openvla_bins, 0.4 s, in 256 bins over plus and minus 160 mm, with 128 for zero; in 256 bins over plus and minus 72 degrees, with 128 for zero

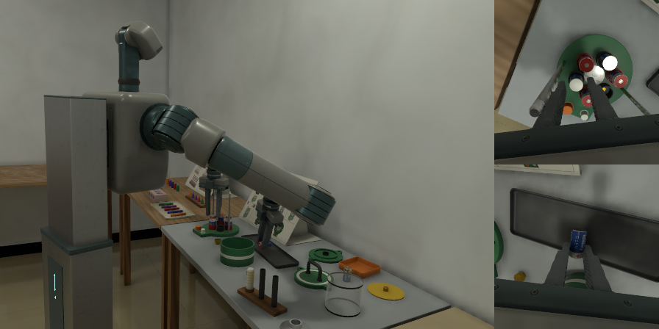R 59 309 1527, -18 89 41, 43 45 -78, 25. L -154 222 1772, -4 99 17, 92 10 -39, 40. Base. Camera 1348, 4 -99 -16

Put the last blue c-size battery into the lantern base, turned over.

128 94 144 132 105 113 0 137 76 118 119 142 115 79 128 128 128
